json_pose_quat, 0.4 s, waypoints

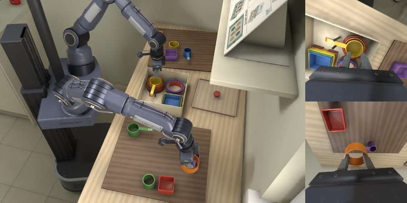R 557 -559 138, 24 -5 -97, 19 98 0, 42. L 479 3 100, -1 1 -100, 7 100 1, 31. Base. Camera 350 -1082 1143, 6 65 -76, 100 -10 0
{"right": {"position": [0.557, -0.559, 0.138], "rotation": [0.123, 0.096, 0.988, -0.012], "gripper": 0.042}, "left": {"position": [0.479, 0.003, 0.100], "rotation": [0.003, -0.033, -0.999, -0.005], "gripper": 0.031}, "base": [0.000, 0.000, 0.000]}

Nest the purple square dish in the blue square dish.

{"right": {"position": [0.561, -0.462, 0.138], "rotation": [0.124, 0.093, 0.988, -0.010], "gripper": 0.045}, "left": {"position": [0.517, 0.074, 0.123], "rotation": [0.000, -0.033, -0.999, 0.000], "gripper": 0.037}}
